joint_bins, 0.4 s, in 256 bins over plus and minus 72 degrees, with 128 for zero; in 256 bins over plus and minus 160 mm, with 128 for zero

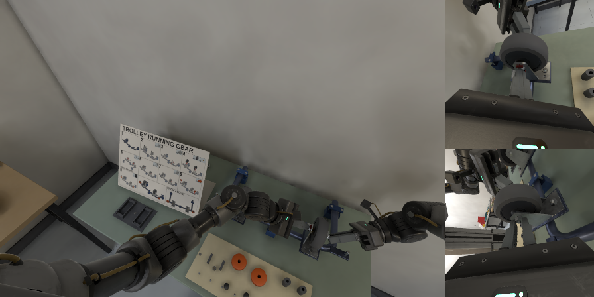R joints 51 49 -91 62 -52 62 55, 422 -302 135, -18 92 -35, 61 -18 -77, 12. L joints 27 -8 -43 67 -49 -27 155, 451 -216 136, 7 -82 -56, -83 26 -49, 0. Torso joints 927. Base. Camera 131 13 816, 68 10 -73, 15 -99 0

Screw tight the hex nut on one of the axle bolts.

131 104 86 88 144 187 158 0 128 128 128 127 128 128 128 0 128 128 128 128
